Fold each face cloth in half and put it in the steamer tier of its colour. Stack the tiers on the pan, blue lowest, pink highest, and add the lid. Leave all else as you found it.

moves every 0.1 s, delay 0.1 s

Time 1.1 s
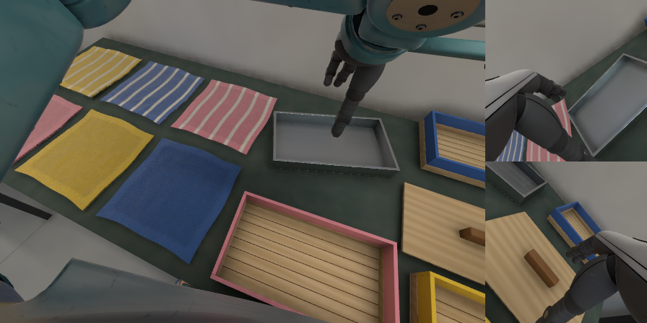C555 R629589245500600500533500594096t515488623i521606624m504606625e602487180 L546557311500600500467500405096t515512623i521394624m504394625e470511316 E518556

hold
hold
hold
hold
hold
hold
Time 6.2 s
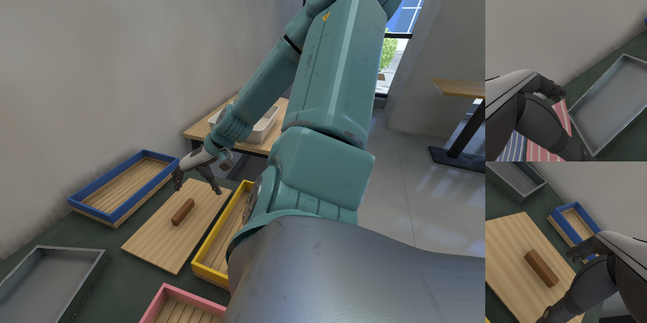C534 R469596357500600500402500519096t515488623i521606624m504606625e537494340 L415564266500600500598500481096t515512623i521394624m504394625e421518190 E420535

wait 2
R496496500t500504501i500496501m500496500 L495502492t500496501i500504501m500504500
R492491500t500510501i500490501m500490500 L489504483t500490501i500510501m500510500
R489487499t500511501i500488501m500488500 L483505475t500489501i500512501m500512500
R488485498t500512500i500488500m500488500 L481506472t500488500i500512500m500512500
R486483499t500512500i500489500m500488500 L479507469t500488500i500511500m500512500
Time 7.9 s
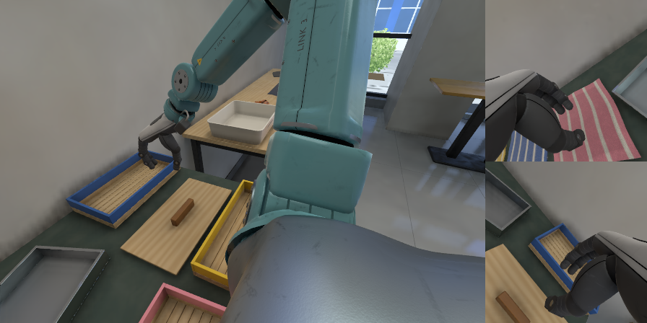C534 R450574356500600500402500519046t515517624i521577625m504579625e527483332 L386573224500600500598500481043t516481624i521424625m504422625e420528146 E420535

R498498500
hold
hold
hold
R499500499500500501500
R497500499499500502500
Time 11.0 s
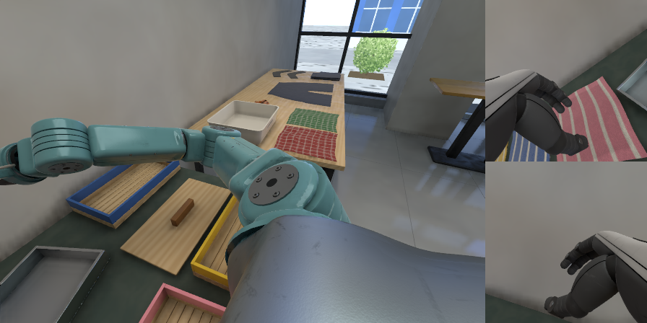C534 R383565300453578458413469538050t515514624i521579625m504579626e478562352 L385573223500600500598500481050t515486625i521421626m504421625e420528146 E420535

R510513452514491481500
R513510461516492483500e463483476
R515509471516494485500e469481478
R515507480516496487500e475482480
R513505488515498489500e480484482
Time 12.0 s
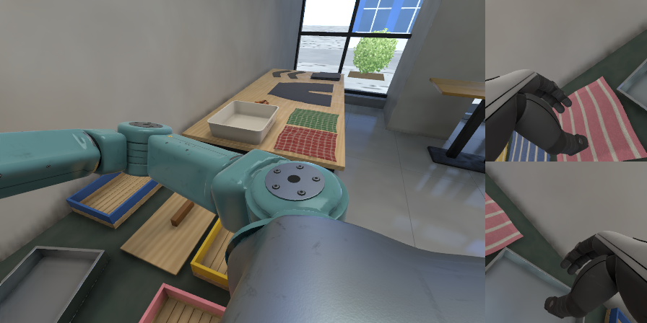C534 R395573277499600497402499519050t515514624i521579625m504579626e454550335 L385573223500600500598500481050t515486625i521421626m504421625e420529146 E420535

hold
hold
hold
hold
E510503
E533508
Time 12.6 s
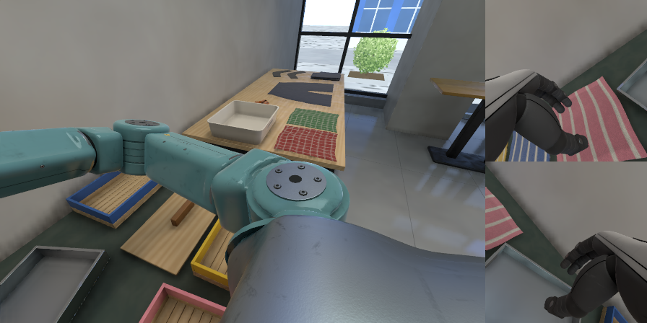C534 R396573278500600500402500520050t515514624i521579625m504579626e454548335 L385573224500600500598500480050t515486625i521421626m504421625e419528146 E421535

E564516
E596524
E623531
E643536
E653538
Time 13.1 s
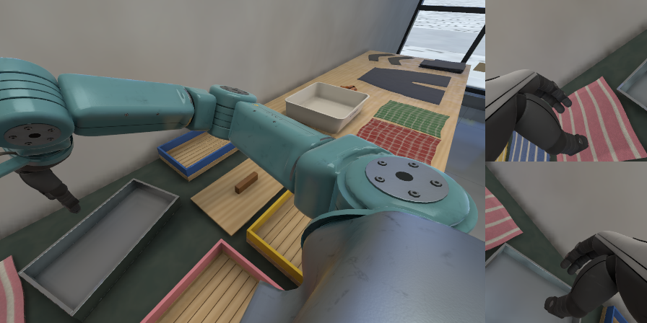C542 R433570323500600500424500565050t515514624i521579625m504579626e512546344 L397571282500600500576500435050t515486625i521421626m504421625e388526197 E450543

E654538
E645536
E626532
E599525
E566516
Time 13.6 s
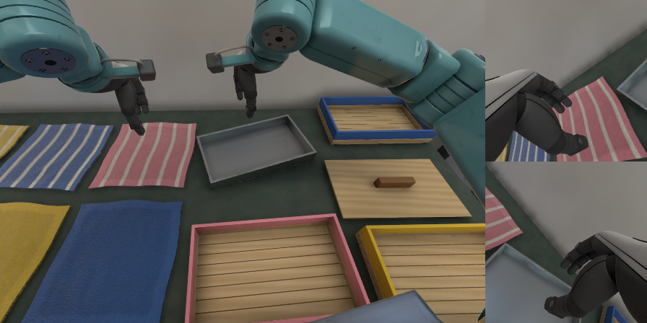C552 R514567345500600500489500599050t515514624i521579625m504579626e585543307 L459567339500600500511500401050t515486625i521421626m504421625e395522284 E493553

hold
hold
hold
hold
hold
hold
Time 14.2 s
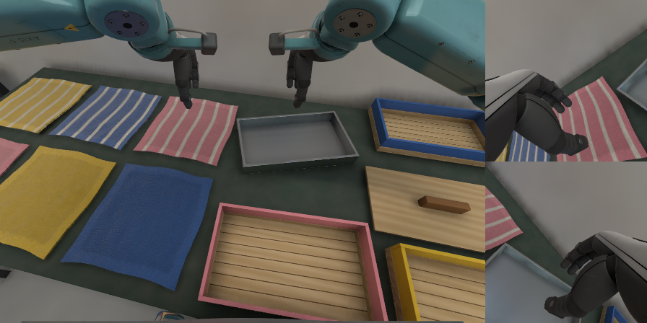C554 R527567343500600500501500600050t515514624i521579625m504579626e593542296 L472567344500600500499500400050t515486625i521421626m504421625e402522296 E500555

hold
B500503499
B500511495
B499523491
B499535486
B500546482
B500554478
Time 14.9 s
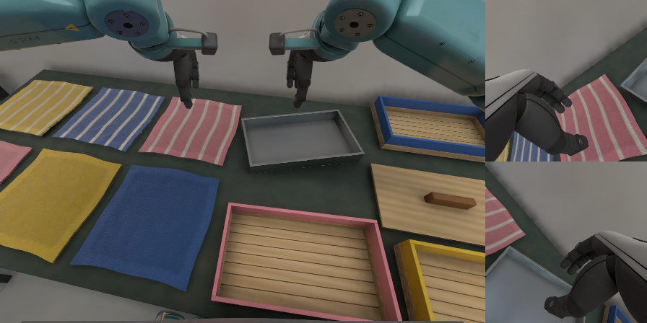C554 R527567343500600500501500600050t515514624i521579625m504579626e591542296 L472567344500600500499500400050t515486625i521421626m504421625e399522297 E500555

B500560476
B499563474
B499564474
B500562475
B500558476
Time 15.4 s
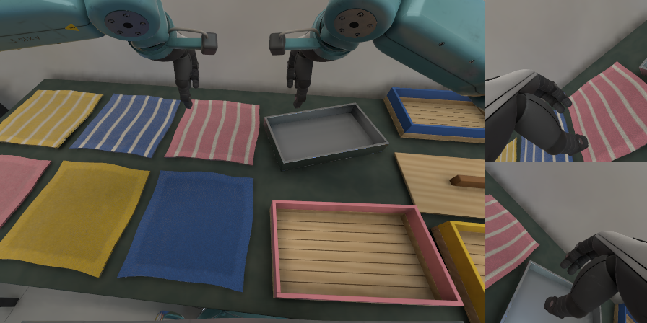C554 R527567343500600500501500600050t515514624i521579625m504579626e591542296 L472567344500600500499500400050t515486625i521421626m504421625e399522297 E500555

B500552479
B500543482
B500533486
B499522491
B499510496
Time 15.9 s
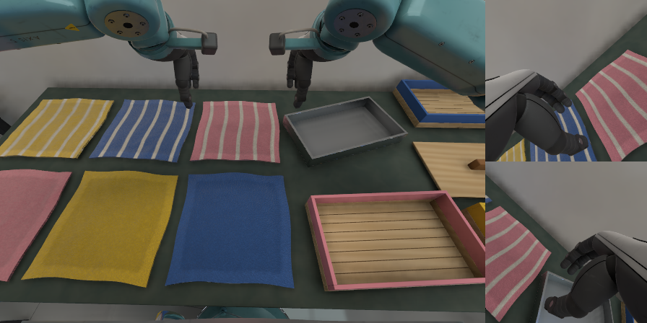C554 R528567343500600500501500600050t515514624i521579625m504579626e594542296 L473567344500600500499500400050t515486625i521421626m504421625e402522296 E500555

hold
hold
hold
hold
hold
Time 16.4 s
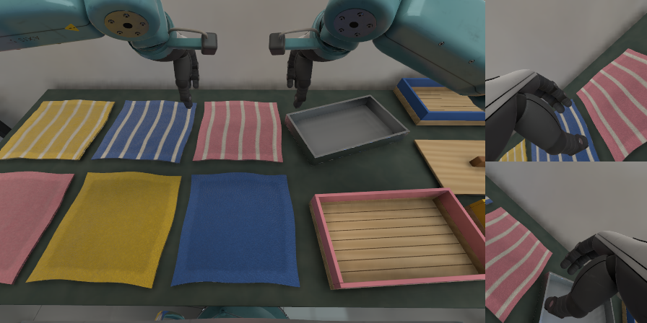C554 R527567343500600500501500600050t515514624i521579625m504579626e594542296 L472567344500600500499500400050t515486625i521421626m504421625e402522296 E500555

hold
R498507507 L501507508
R495514515 L503514516
R493521521 L504521522
R493524523 L504524523
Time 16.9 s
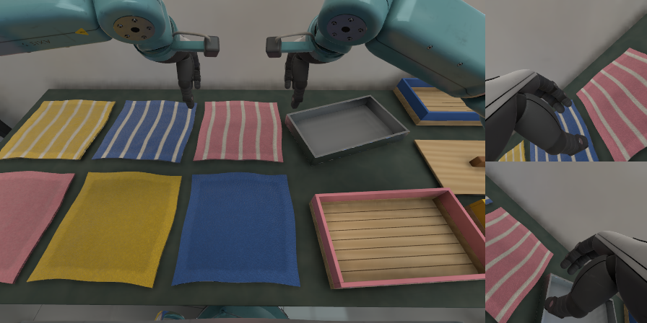C554 R526571347500600500502500600050t515514624i521579625m504579626e591544297 L473570348500600500499500400050t515486625i521421626m504421625e404525298 E500555

R493528523 L504528523
R494531523 L504531523
R495534521 L503534522
R495535518 L502535520
R496536515e493513500 L502535516
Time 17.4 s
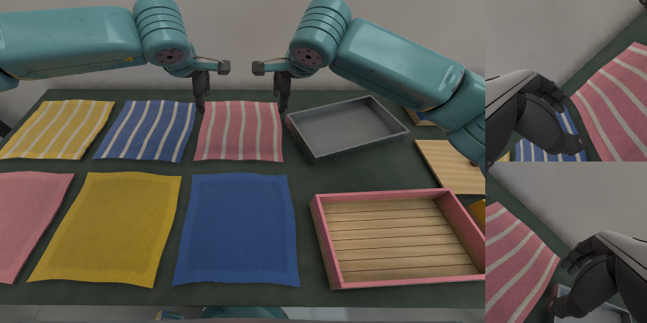C554 R523587359500600500501500600050t515514624i521579625m504579626e585552298 L475587360500600500499500400050t515486625i521421626m504421625e410534302 E500555

R498536512500499500500 L501535512
R499534509 L501535509
R499532507 L500533507
R500529505 L500529505
R501524503 L500524503
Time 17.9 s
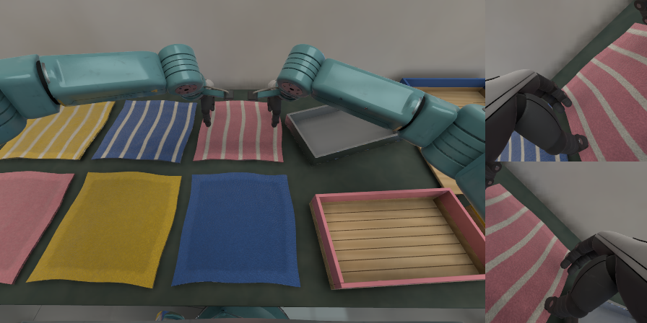C554 R522605364500600500501500600050t515514624i521579625m504579626e583559297 L476605365500600500499500400050t515486625i521421626m504421625e414543303 E500555

R501514502 L500514502
R500504501
hold
hold
hold
R500502500 L500501500
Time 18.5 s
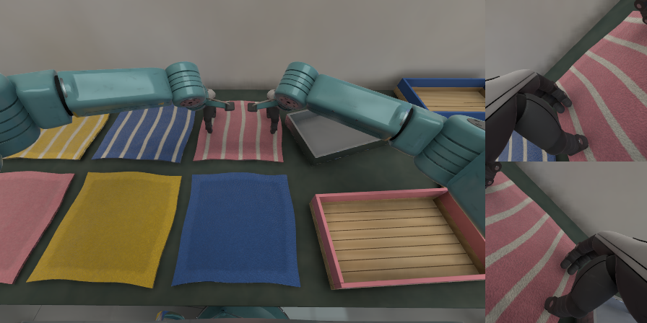C554 R522610365500600500501500600050t515514624i521579625m504579626e582561297 L476610366500600500499500400050t515486625i521421626m504421625e415545303 E500555

R500503500 L500503500
R500504500 L500504500
R500504500 L500503500
R500504500 L500503499
R500503500 L500503499
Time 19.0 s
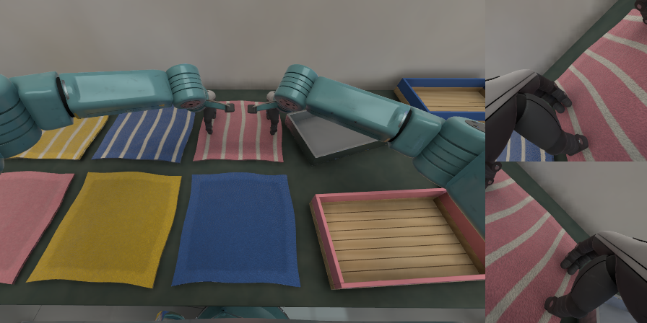C554 R522611365500600500501500600050t515514624i521579625m504579626e582562297 L476611366500600500499500400050t515486625i521421626m504421625e415546303 E500555

R500503500 L500504500
R500503500
R500503500 L500503500
R501503500 L500503500
R501503500m500500499 L500504500
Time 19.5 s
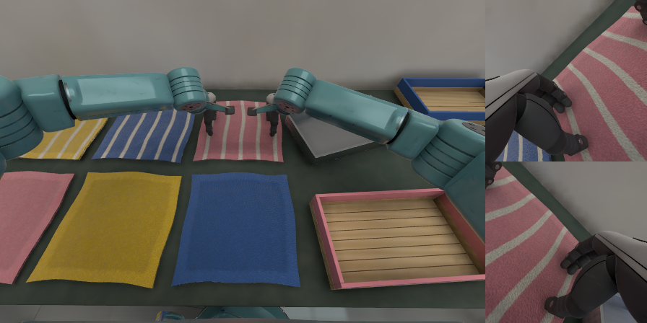C554 R522613365500600500501500600050t515514624i521579625m504579626e582563296 L476613366500600500499500400050t515486625i521421626m504421625e415547303 E500555

R500503500 L500504500
R500503500 L500505500i500500499
R500503500
Rt500500501i500501501 Lt500500499
hold
Rm500500501
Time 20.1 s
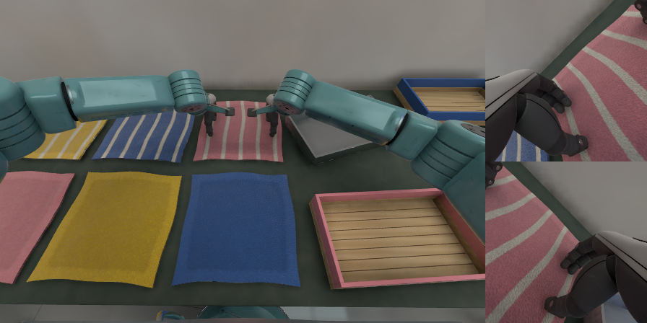C554 R522613365500600500501500600049t515515625i521579626m504579625e582563297 L476613366500600501499501400050t515486624i521421625m504421625e415547303 E500555

Lm500499501
Rt500503500i500497500m500498501 Lt500497501i500502501m500502501
Rt500505500i500494500m500495500 Lt500495501i500504501m500504501
R501504500 Li500505500m500505500
Ri500493500m500494500 Lt500495500i500506500m500505500
Rt500501499i500493499m500494499 Lt500495500i500506500m500506500
Ri500492499 Lt500494500i500505500m500501500
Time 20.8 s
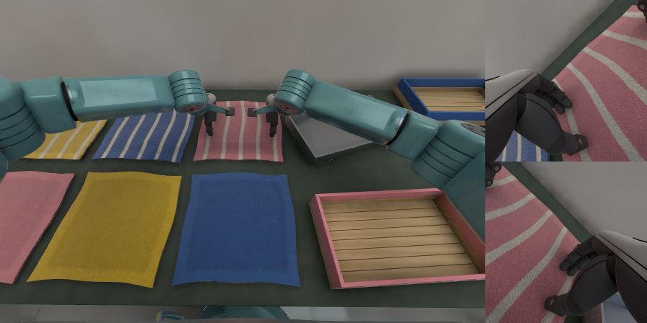C554 R522613365500600500501500600044t515515625i521573626m504575626e582563297 L476613367500600501499501400046t515485625i521425626m504423626e415547303 E500555

Ri500492499m500494499 Li500506500
Rt500501500m500495500 Lt500494499i500507499
Ri500495500 Lt500493499
R500504500i500495500m500496500 L499504499i500503499
Ri500494500m500495500
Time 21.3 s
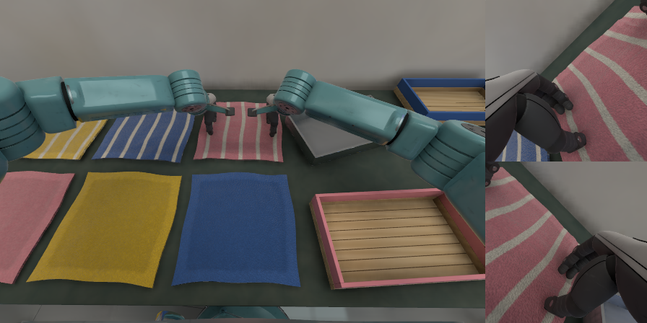C554 R522613365500600500501500600039t515514624i521566626m504570625e582563297 L476613367500600501499501400040t515480624i521428626m504423625e415547303 E500555

Ri500493500m500495500 Lt500495500i500501500
Ri500492499m500495500 Li500501500
Ri500496499m500495500 Lt500495500
Rm500494500 Lt500494500i500501500
Ri500499499m500494500
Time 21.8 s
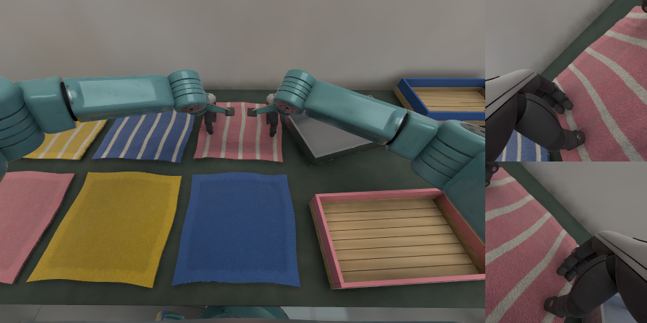C554 R522613365500600501501499600034t515514624i521562626m504564626e582563297 L476613366500600501499501400038t515477625i521427626m504422626e415547303 E500555

Rm500494499 Lt500494500
Rt500510499i500494498m500497498 Lt500493500
Rt501521497i499487496m500493497 Lt500492498i500506499m500503499
Rt502532492i499481493m500491495 Lt501480494i500513497m500508498
R501504500t503532491i499483493m500490496 Lt503470489i499521494m500512497
Rt502525492i499487495m500492497 L500504500t503473489i499519494
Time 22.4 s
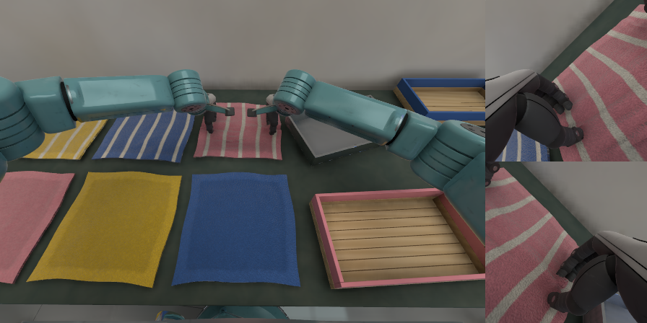C554 R522613365500600500500500600006t516531622i521549622m504556622e582563297 L476613366500600501499501400022t516467623i521433625m504426624e415547303 E500555

R501503500m500494499 Lt502482493i499515496m500507499
Rt502519493i499487495m500494499 Li500513496m500504499
Rt503521493i500485494m501493499 L500504499t501487495m500504500
Rt503522492i500484494m501493498 Lt501485494i500515495m500505499
Rt503523491i500483493m501492497 Li499516495
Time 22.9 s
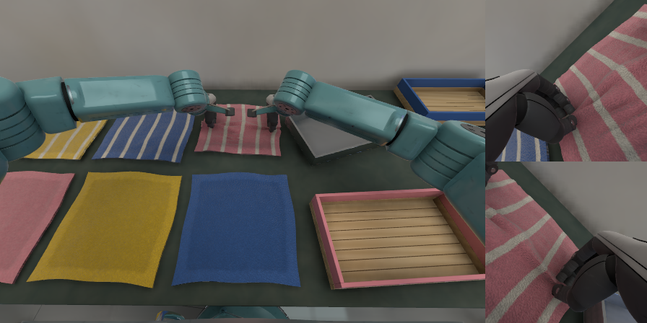C554 R522613365500600500500500600001t515533622i520549623m504550623e582563297 L476613367500600501499501400004t517455620i521438624m504435623e415547303 E500555

R501505500t502525491i499482493m500492497 L500505499t501484493m500505499
Rt502526490i498482492m500492497 Li499517494
Ri498482491m500492497 L499505499t501483492i499518494m500505499
R501505500t503529489i498482490m501492497
Lm500505499
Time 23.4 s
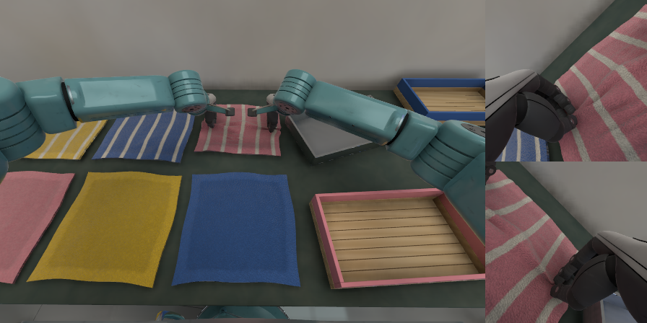C554 R522613365499600501500499600000t516531624i520545624m504546623e582563297 L476613367500600501499501400002t517455621i521439625m504437623e415547303 E500555

R500504499 L500505499t501482491i499519493m501505498
Rm499493496 Lt501481491
L499504499m500505498
Lt501481491
L500505499
Lm500505498
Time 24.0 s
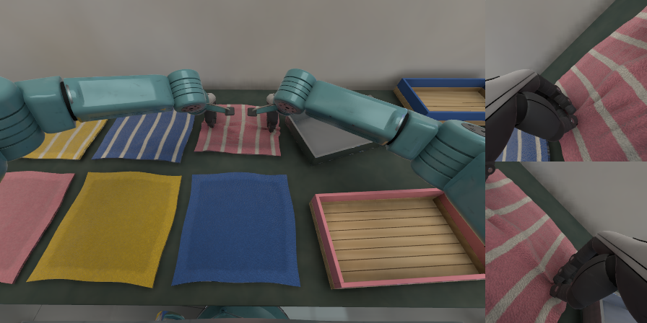C554 R522613365500600500501500600000t516532624i521546624m507546624e582563297 L476613367500600501499501400001t517455621i521439625m504439623e415547303 E500555

Lt501480490i498519492
R500504500
hold
L499504499
hold
L499505499
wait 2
R500500500 L499500499
R500495499 L499495499
R500490500t502529488 L499491500
R501485500t502529488 L500486500
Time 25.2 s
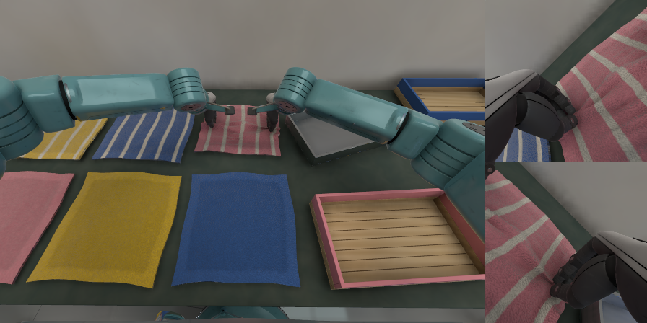C554 R522611364500600500501500600000t516532624i521546624m507546624e582562297 L476611366500600500499500400000t517455621i521439625m504440623e415546303 E500555

R501483500 L500483500
R500483500 L500482500m501504499
R500482500 L499482500
R500480500m498492496 L499480500
R500479500 L500479500i499520492
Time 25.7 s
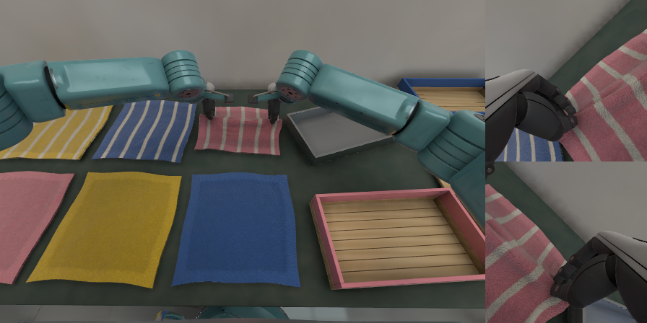C554 R522603365500600500501500600000t516532624i521546624m507546624e583559298 L476603366500600500499500400000t517455621i521439625m504440623e414542303 E500555

R500479500 L500479501
R500478500t502529488 L500478501
R500478500e500486503 L500478500m500504498
R500477500 L500478500
R500478500t502529488 L500478500499500500500
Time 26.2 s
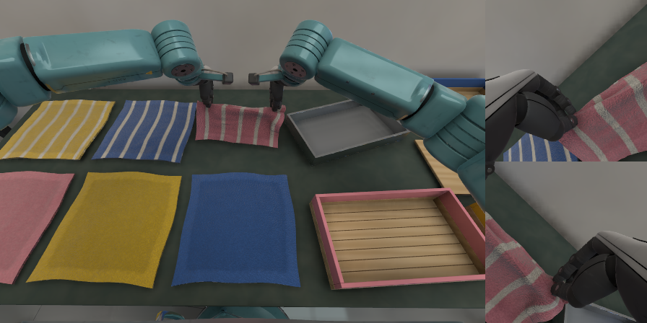C554 R522591365500600500501500600000t517534624i521547624m505539620e583552299 L476591366500600500499500400000t517455621i521440625m505440623e413535303 E500555

R500479500 L500478501
R500479500 L500479500
R500479500 L500479500
R500479500 L500480500
R500481500500501499500 L500480501
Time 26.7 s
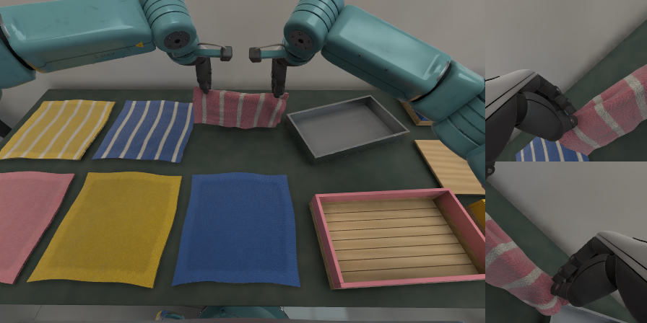C554 R522579365500600500501500600000t517534624i521547625m505539620e582547301 L476579366500600499499499400000t517455621i521440625m504441623e413530303 E500555

R500482500 L500482500
R500483500 L500483500
R500485500 L500485500
R500487500 L500487500
R500489500 L500489500
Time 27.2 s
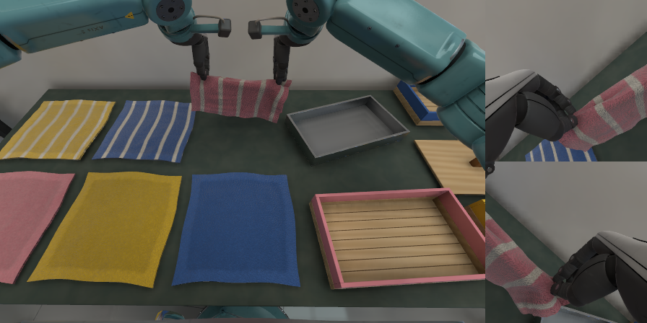C554 R522570365501600500501500600000t517534624i521547625m505539620e581543302 L476570367500600499499499400000t517455621i521440625m504441623e414525302 E500555

R500494500 L500494500
hold
L500500501
hold
hold
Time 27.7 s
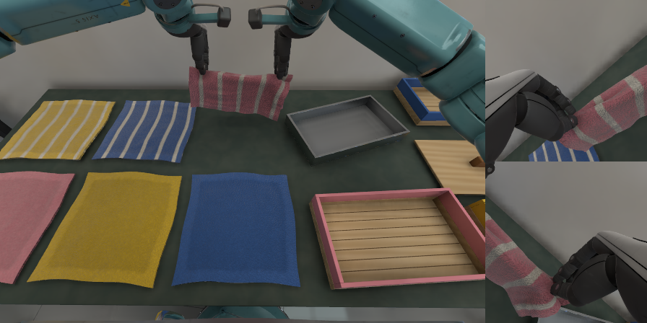C554 R522568365501600500501500600000t517534624i521547625m505539620e580542302 L476568367500600499499499400000t517455621i521440625m504441623e414525302 E500555

hold
hold
B499498500
B495494501
R501499500 B489487501
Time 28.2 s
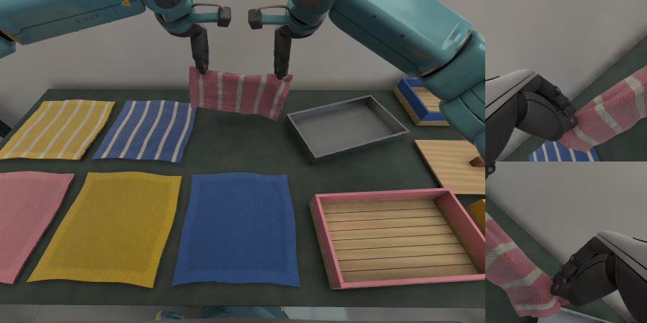C554 R522568365501600500501500600000t517534624i521547625m505539620e581542301 L476568367500600499499499400000t517455621i521440625m504441623e415525301 E500555

B483480502
B478473503
B472467503
B468462503
B464458504
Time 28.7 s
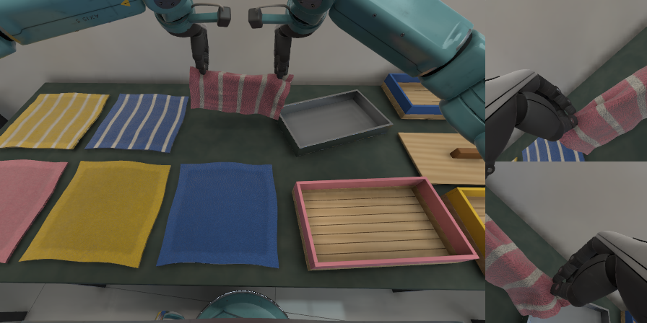C554 R522568365501600500501500600000t517534624i521547625m505539620e583542300 L476568367500600499499499400000t517455621i521440625m504441623e416525300 E500555

B461454505
B458451505
B457449505
B456448505
B456447505
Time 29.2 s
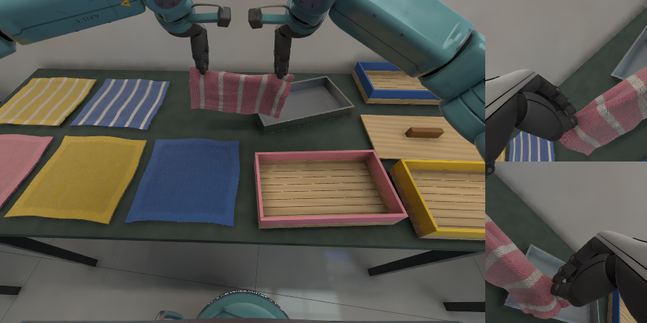C554 R522568365501600500501500600000t517534624i521547625m505539620e583542299 L476568367500600499499499400000t517455621i521440625m504441623e417525300 E500555

B456448505
B458451504
B461454504
B464457504
B467461504
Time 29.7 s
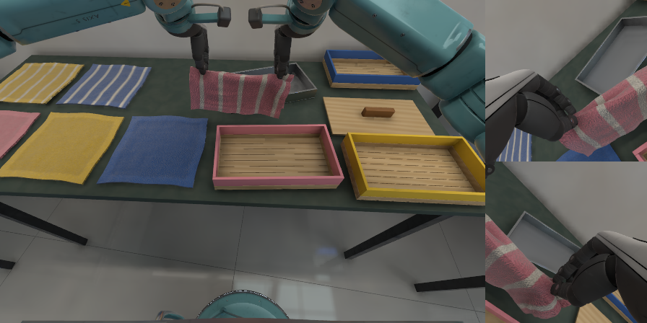C554 R522568365501600500501500600000t517534624i521547625m505539620e582542300 L476568367500600499499499400000t517455621i521440625m504440623e416525300 E500555

B472467503
L499500500 B477473503
B482479502
B488486501
B494493500
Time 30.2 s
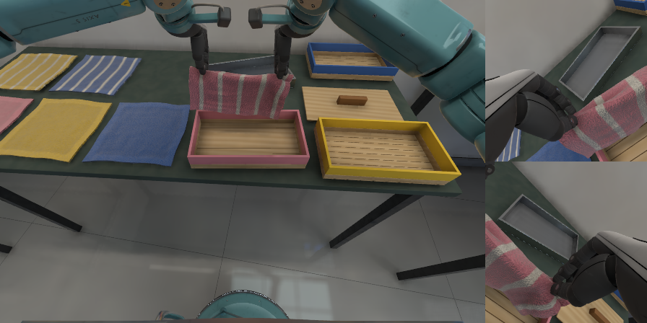C554 R522568365500600500501500600000t517534624i521547625m505539620e581542301 L476568367500600499499499400000t517455621i521440625m504440623e414525302 E500555

hold
R499501501
hold
hold
hold
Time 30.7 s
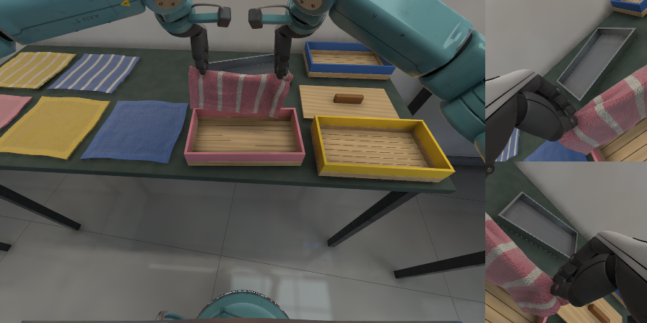C554 R522568365501600500501500600000t517534624i521547625m505539620e580542302 L476568367500600499499499400000t517455621i521440625m504440623e414525302 E500555

hold
hold
hold
hold
hold
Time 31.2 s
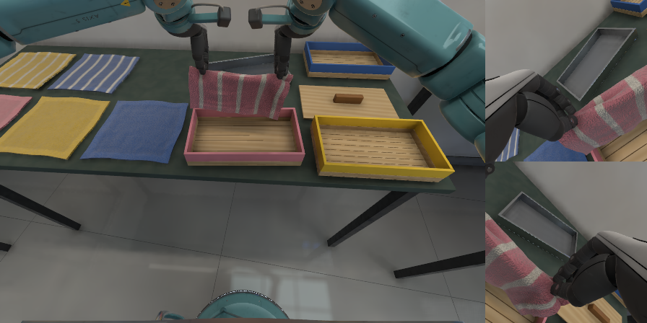C554 R522568365501600500501500600000t517534624i521547625m505539620e580542302 L476568367500600499499499400000t517455621i521440625m504440623e414525302 E500555

hold
hold
hold
hold
hold
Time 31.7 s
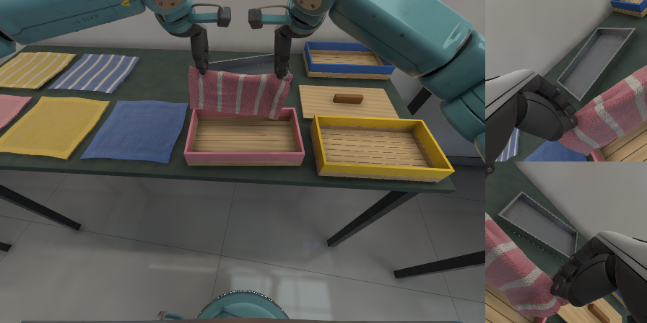C554 R522568365501600500501500600000t517534624i521547625m505539620e580542302 L476568367500600499499499400000t517455621i521440625m504440623e414525302 E500555

hold
hold
hold
hold
hold
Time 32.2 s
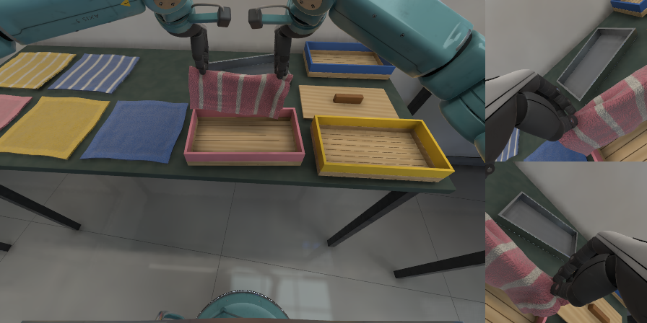C554 R522568365501600500501500600000t517534624i521547625m505539620e580542302 L476568367500600499499499400000t517455621i521440625m504440623e414525302 E500555

hold
hold
hold
hold
hold
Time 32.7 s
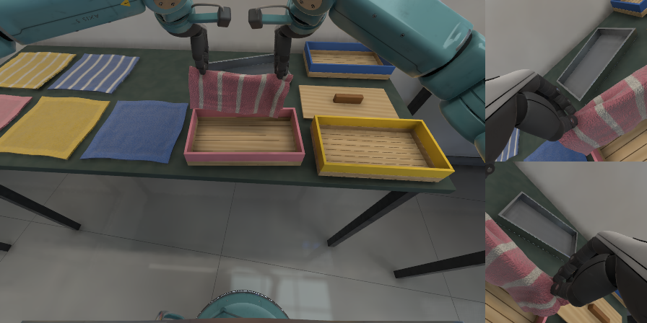C554 R522568365501600500501500600000t517534624i521547625m505539620e580542302 L476568367500600499499499400000t517455621i521440625m504440623e414525302 E500555

hold
hold
hold
R501499495 L501499494
R502498489 L502498489
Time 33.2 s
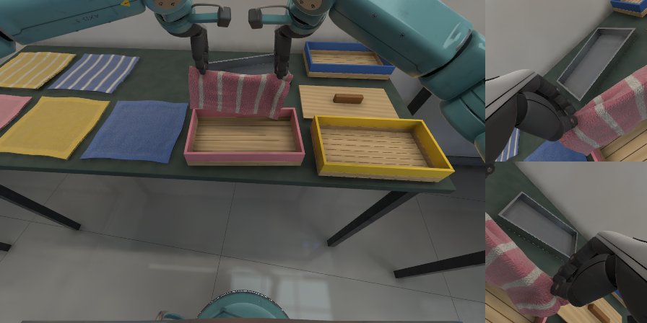C554 R522568365501600500501500600000t517534624i521547625m505539620e581542302 L476568366500600499499499400000t517455621i521440625m504440623e414525302 E500555

R502497485 L502497485
R502497484 L502497484
R503498483 L502497483
R503499482 L502497482
R503499481 L503498481
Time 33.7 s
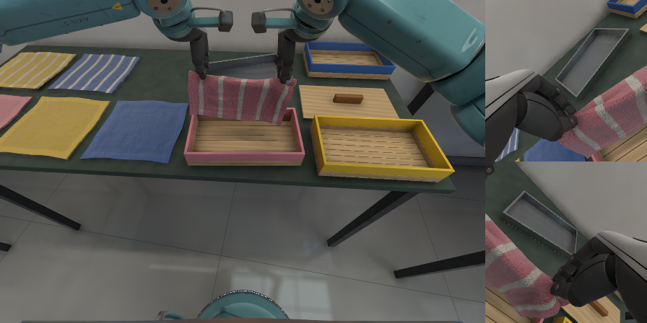C554 R523566356501600500501500600000t517534624i521547625m505539620e585543300 L477567358500600500499500400000t517455621i521440625m504440623e410523300 E500555

R503498480 L503498480
R503498480 L502498479
R503498479 L503498478500500500500
R503499478 L503499478
R504500477e510498496 L503500478
